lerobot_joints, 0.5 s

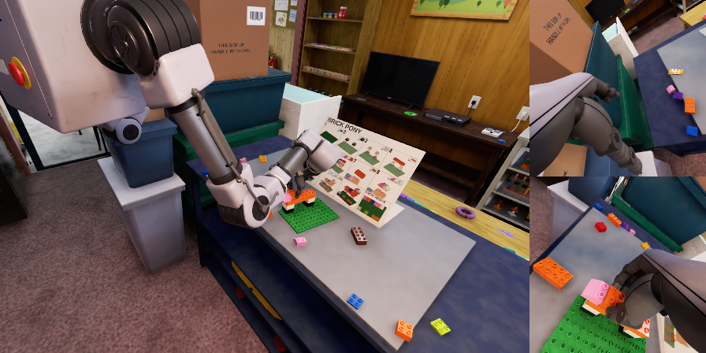R joints 10 18 94 50 -85 -59, 474 -283 99, -1 0 -100, 46 89 0, 25, tips 14 26 124, 22 67 125, 5 67 125, -12 42 56, -28 39 51. L joints 20 2 131 2 -114 1, 470 275 352, 0 0 -100, -100 0 0, 96, tips 15 12 123, 26 -105 124, 5 -106 125, -16 -106 122, -40 -102 103. Torso joints 700. Base. Camera -233 -596 642, 72 45 -53, 56 -83 5
{"right_j1.pos": 9.7, "right_j2.pos": 17.6, "right_j3.pos": 93.7, "right_j4.pos": 50.0, "right_j5.pos": -84.9, "right_j6.pos": -59.1, "right_grip.pos": 26, "right_thumb_x.pos": 14.4, "right_thumb_y.pos": 26.4, "right_thumb_z.pos": 124.1, "right_index_x.pos": 22.2, "right_index_y.pos": 66.7, "right_index_z.pos": 125.3, "right_middle_x.pos": 5.0, "right_middle_y.pos": 66.7, "right_middle_z.pos": 125.3, "right_ring_x.pos": -11.7, "right_ring_y.pos": 42.2, "right_ring_z.pos": 56.0, "right_little_x.pos": -27.6, "right_little_y.pos": 39.4, "right_little_z.pos": 50.8, "left_j1.pos": 20.4, "left_j2.pos": 1.5, "left_j3.pos": 130.6, "left_j4.pos": 1.6, "left_j5.pos": -114.1, "left_j6.pos": 1.1, "left_grip.pos": 100, "left_thumb_x.pos": 15.0, "left_thumb_y.pos": 12.0, "left_thumb_z.pos": 123.1, "left_index_x.pos": 25.9, "left_index_y.pos": -105.4, "left_index_z.pos": 124.4, "left_middle_x.pos": 5.0, "left_middle_y.pos": -106.2, "left_middle_z.pos": 125.3, "left_ring_x.pos": -16.1, "left_ring_y.pos": -106.3, "left_ring_z.pos": 121.7, "left_little_x.pos": -39.7, "left_little_y.pos": -102.0, "left_little_z.pos": 103.2, "t1.pos": 700.4, "forward.pos": 0.0, "left.pos": 0.0, "turn_left.pos": 0.0}

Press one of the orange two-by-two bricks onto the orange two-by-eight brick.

{"right_j1.pos": 9.3, "right_j2.pos": 17.1, "right_j3.pos": 92.5, "right_j4.pos": 49.6, "right_j5.pos": -83.7, "right_j6.pos": -60.3, "right_grip.pos": 11, "right_thumb_x.pos": 20.4, "right_thumb_y.pos": 61.4, "right_thumb_z.pos": 110.1, "right_index_x.pos": 20.3, "right_index_y.pos": 48.4, "right_index_z.pos": 119.3, "right_middle_x.pos": 5.0, "right_middle_y.pos": 48.8, "right_middle_z.pos": 117.4, "right_ring_x.pos": -11.7, "right_ring_y.pos": 42.8, "right_ring_z.pos": 55.9, "right_little_x.pos": -27.6, "right_little_y.pos": 40.4, "right_little_z.pos": 50.8, "left_j1.pos": 20.5, "left_j2.pos": 1.6, "left_j3.pos": 130.7, "left_j4.pos": 1.7, "left_j5.pos": -114.2, "left_j6.pos": 1.1, "left_grip.pos": 100, "left_thumb_x.pos": 15.0, "left_thumb_y.pos": 12.0, "left_thumb_z.pos": 123.1, "left_index_x.pos": 25.9, "left_index_y.pos": -105.4, "left_index_z.pos": 124.4, "left_middle_x.pos": 5.0, "left_middle_y.pos": -106.2, "left_middle_z.pos": 125.3, "left_ring_x.pos": -16.1, "left_ring_y.pos": -106.3, "left_ring_z.pos": 121.7, "left_little_x.pos": -39.7, "left_little_y.pos": -102.0, "left_little_z.pos": 103.2, "t1.pos": 700.0, "forward.pos": 0.0, "left.pos": 0.0, "turn_left.pos": 0.0}
